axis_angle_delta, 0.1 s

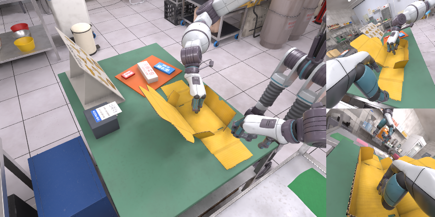R 602 -96 21, 16 19 -97, 44 86 24, 0, tips 30 54 100, 26 57 152, 8 54 93. L 600 183 124, -9 -16 -98, -52 85 -9, 47, tips 22 -10 153, 22 -101 150, 9 -54 93. Base. Camera 1068 398 731, -35 -60 -72, -86 52 -1

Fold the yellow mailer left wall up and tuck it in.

right position: -0.2 -0.3 -2.5; rotation: -0.86 0.51 0.05 1.5; gripper: 0.0; thumb: 0.1 0.0 0.0; index: 0.0 0.2 0.0; middle: 0.0 0.0 0.0
left position: 0.6 -0.3 -0.8; rotation: -0.03 -0.32 -0.95 6.9; gripper: 3.8; thumb: 0.1 -0.7 -0.4; index: 0.0 0.4 -0.2; middle: 0.0 0.0 0.0
base: 0.0 0.0 0.0
